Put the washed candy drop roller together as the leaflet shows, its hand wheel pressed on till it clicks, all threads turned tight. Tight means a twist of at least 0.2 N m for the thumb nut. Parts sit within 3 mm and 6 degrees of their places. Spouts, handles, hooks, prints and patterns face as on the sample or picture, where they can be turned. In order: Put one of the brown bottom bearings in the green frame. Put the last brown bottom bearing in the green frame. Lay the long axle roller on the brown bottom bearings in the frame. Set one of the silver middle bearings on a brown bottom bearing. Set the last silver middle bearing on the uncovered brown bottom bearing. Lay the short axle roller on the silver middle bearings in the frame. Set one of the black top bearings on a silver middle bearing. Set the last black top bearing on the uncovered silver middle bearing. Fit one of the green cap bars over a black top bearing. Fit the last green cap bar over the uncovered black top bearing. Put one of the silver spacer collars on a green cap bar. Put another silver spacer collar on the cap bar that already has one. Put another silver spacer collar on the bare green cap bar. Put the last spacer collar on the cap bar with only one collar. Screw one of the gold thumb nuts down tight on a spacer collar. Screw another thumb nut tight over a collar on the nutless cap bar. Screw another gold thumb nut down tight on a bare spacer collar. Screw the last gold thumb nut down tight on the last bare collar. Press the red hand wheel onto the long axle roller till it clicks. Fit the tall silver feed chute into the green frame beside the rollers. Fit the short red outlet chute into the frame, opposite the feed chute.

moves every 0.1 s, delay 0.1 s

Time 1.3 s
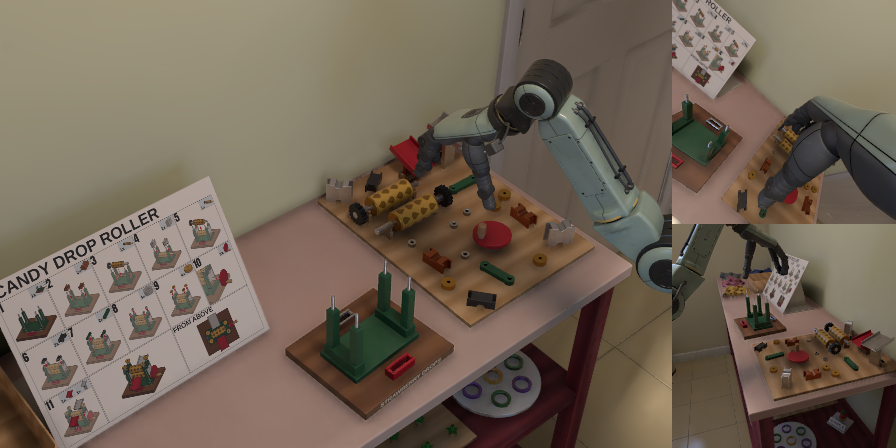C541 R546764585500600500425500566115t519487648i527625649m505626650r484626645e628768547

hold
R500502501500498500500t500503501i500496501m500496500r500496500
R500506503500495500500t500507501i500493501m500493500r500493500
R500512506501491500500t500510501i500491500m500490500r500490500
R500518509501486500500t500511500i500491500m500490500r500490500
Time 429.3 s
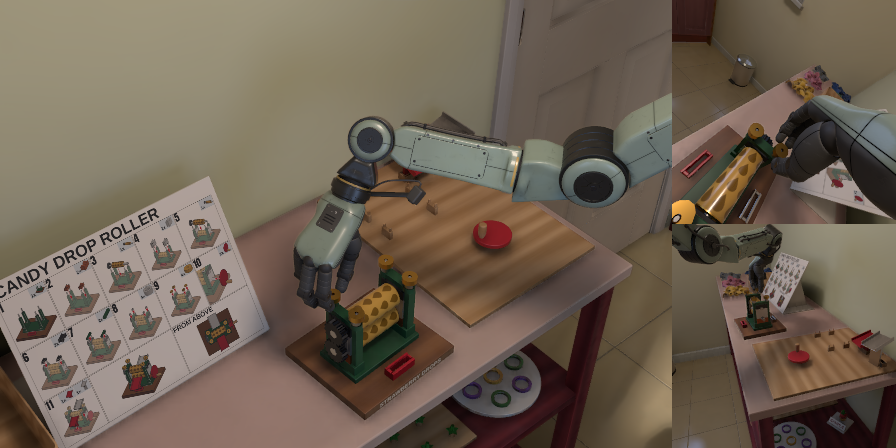C541 R496794550499600500447500415026t519533649i531579650m508579649r487549580e592733561

R500500500500479499500t500504500i500498500m500498500
R500499500500482499500t500506500i500496500m500496500
R500499500500487500500i500496500
R500499500500494500500t500500499i500496500m500496500
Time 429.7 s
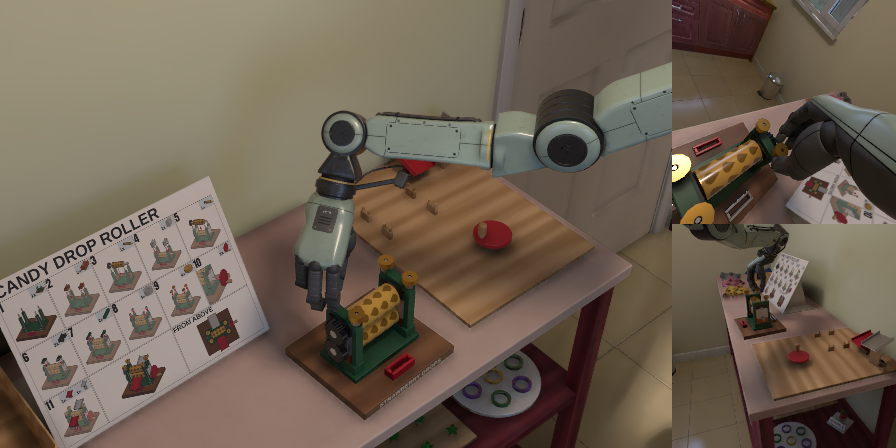C541 R496794550500600500472500404021t519536649i531576650m508576649r487549580e582719563

Rt501506498i500498499m500499499
Rt502521493i499491497m500493497r500500497
Rt504535487i498485494m499488494r500500496
R500500500500502500500t505541482i497481493m499484493
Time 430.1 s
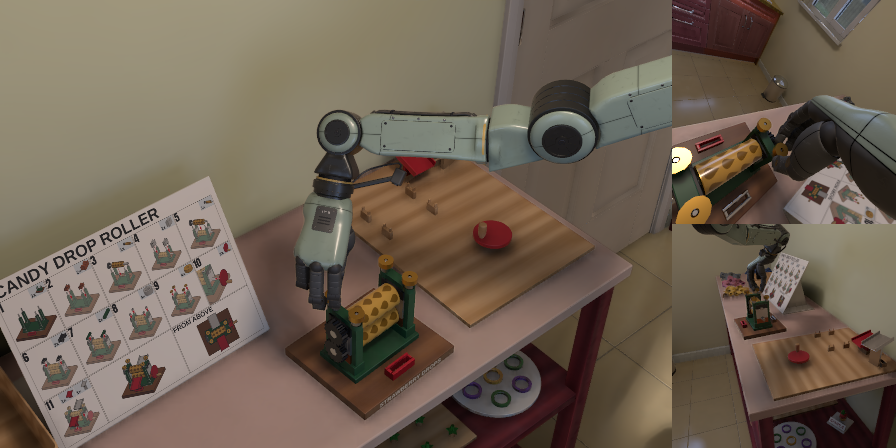C541 R496794551500600500473500404017t519538648i531575650m508574648r487549577e581718564

R500500500500508500500r500500497
R500500499500515500500t506538484i496481493m500486494r500500497
R501500499500520500500t506535485m500487494r500500497
R501500499500522500500t505533486i496483494m500489495r500501497
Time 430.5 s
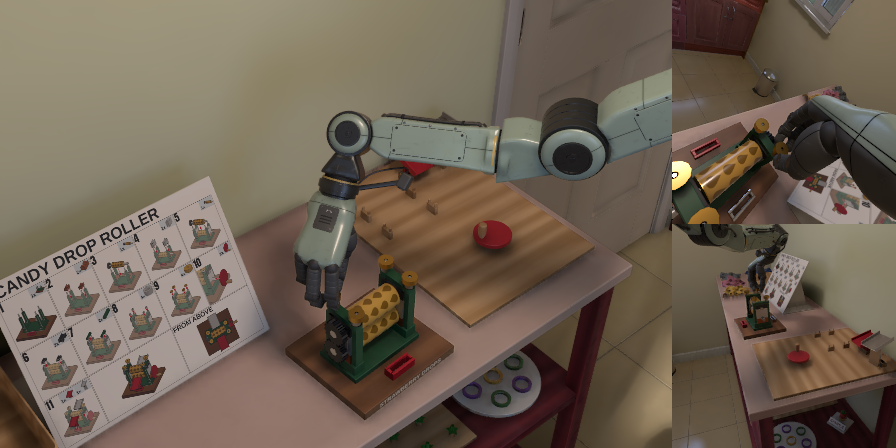C541 R496794551500600500454500411015t519540648i531575650m507573648r487549573e589729562

R501500499500523500500t505530489i497485495m500490496r500501497
R501500499500528500500t505527490m500491497r500501497
R501500499500533500500t504526491i498486495m500492497r500501497
R501500498500535500500t504524492i498487496m500493497r500501497
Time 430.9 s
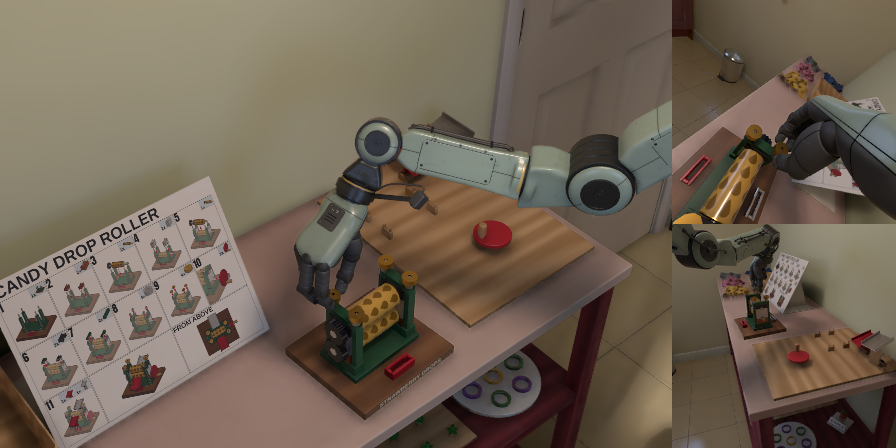C541 R496794551501600500417500444016t519539648i531576650m507573649r487550569e601742558

R500500498500534500500t504522492r500501498
R500500498500532500500i497488496m500494497r500501499
R500500498501531501500
R500500498501531501500t504524492i497486496m500493497
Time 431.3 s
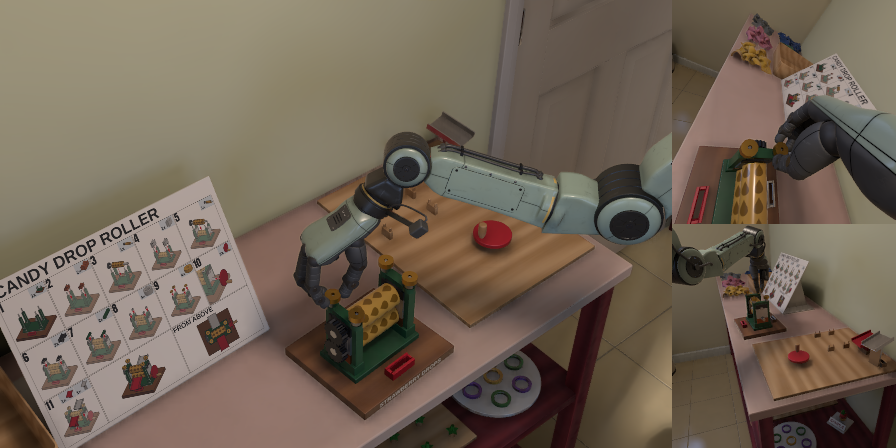C541 R497794551500600499401500483016t519539648i531576650m507573648r487551568e610750551

R500499498500531500500t504528490i498484495m500491497
R499500498500531500500t505529489m500490496
R499500498501531500500i497484494
R499499498501531500500t505527490m500491496
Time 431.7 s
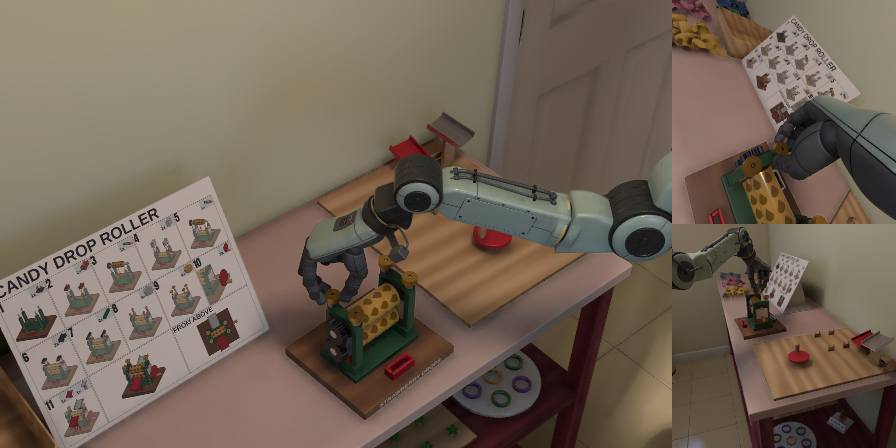C541 R497794550500600499405500531016t519539648i532575650m507573648r487551567e612751545

R498500498501532500500t504526491i497485495m500492497
R498500498501533500500
R499500498500534499500
R498500499500536499500t505525491i497486495
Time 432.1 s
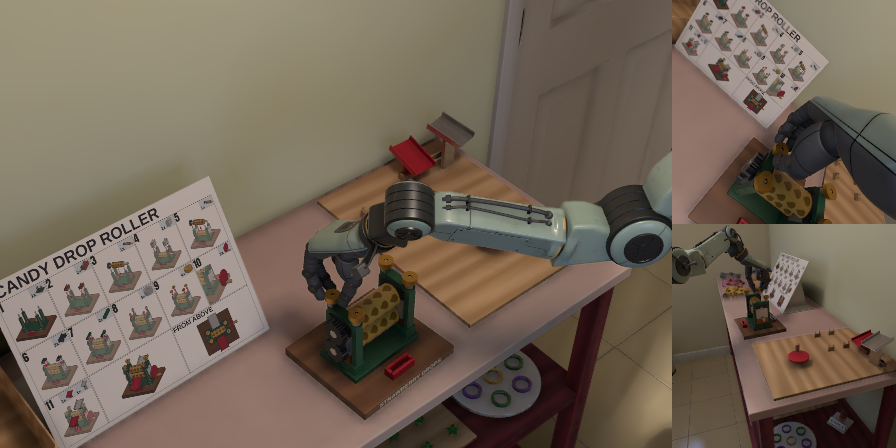C541 R497794550500600499437501577016t518539648i532575650m507573649r487552567e606747539

R498500499501536500500t505524492m500492497
R498499499501535500500t505523492i497487495m500493497
R498500499500530499500i497487496
R498500499500525499500
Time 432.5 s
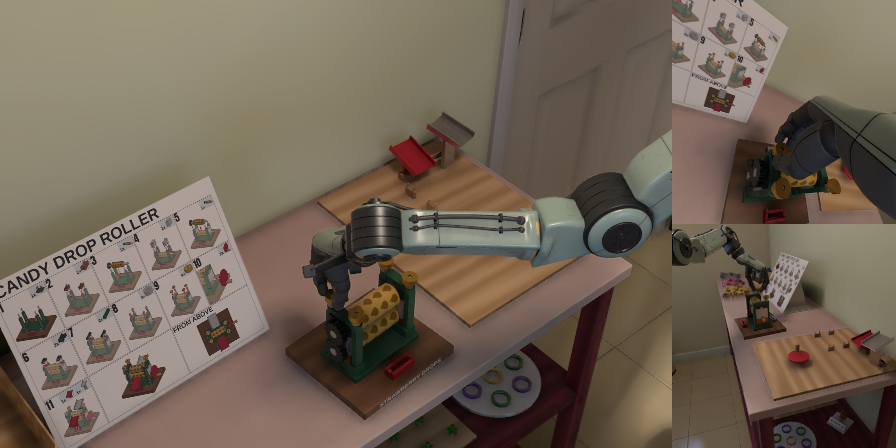C541 R496794550500600499476501597016t519539648i531576650m507573649r487552567e593735534

R498499499500523500500t504519494i498489497m500494498
R498500500500520500500t501507498i499495498m500498499
R498500500500516499500t500499500i500499500m501500500
R498499500500505499500i500501500m500501500
